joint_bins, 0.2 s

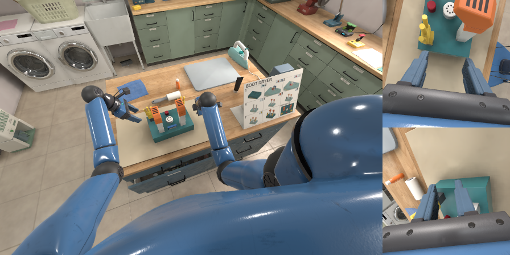R joints 5 10 108 0 -88 -88, 589 -260 1036, 50 -5 -87, -86 11 -50, 31. L joints -3 35 81 32 -109 107, 624 77 1097, 2 -50 -86, -100 -3 -1, 61. Torso joints 798. Base. Camera 94 -25 1710, 49 -19 -85, -36 -93 0

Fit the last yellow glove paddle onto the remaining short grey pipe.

128 128 127 128 128 128 84 131 122 143 130 120 131 190 128 128 128 128
